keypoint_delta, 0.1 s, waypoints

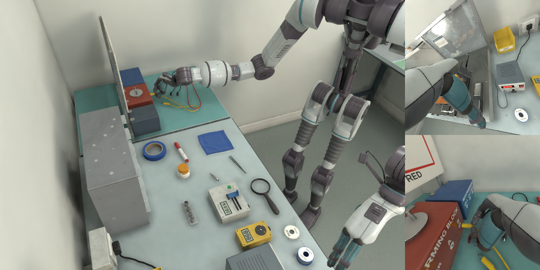R -293 1053 1453, -59 79 -18, -28 1 96, 0, tips 23 45 134, 27 68 137, 9 55 79. L 363 767 388, 0 100 0, 70 0 71, 119, tips 21 13 152, 30 -130 154, 6 -130 154. Base. Camera 1088, -1 69 73, 100 2 0

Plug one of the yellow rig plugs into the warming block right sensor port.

R500509498484486496484486496t504517491i504482488m500500500 L499501500 B500500500
